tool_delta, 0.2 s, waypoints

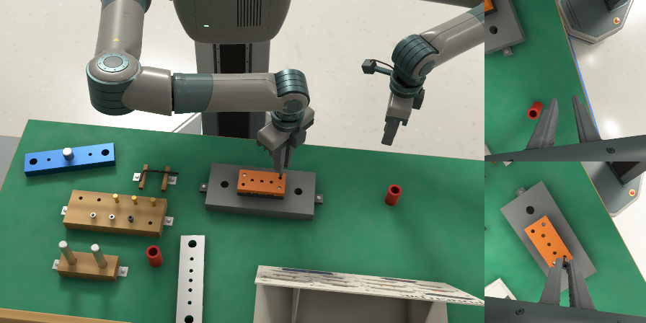R 92 1146 766, 0 100 0, 73 0 69, 12. L 347 1129 841, 0 100 0, 28 0 96, 28. Base. Camera 2117, 0 83 56, 100 0 0

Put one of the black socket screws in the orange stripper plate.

R500500502500500500488 L501500500500500500500 B500500500
